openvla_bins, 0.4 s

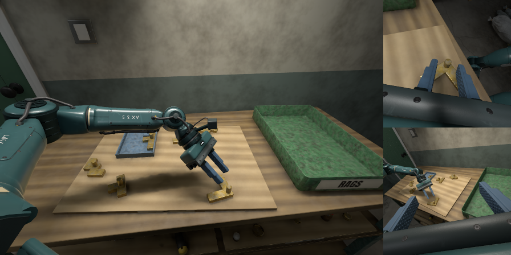R 450 -51 175, -61 -17 77, 77 -32 55, 110. L 85 134 482, 66 75 7, -49 50 -72, 34. Base. Head 23 35. Camera 467, 0 -82 -57

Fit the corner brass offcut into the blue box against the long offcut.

128 128 128 128 128 128 255 132 131 126 128 129 130 80 128 128 128 128 128
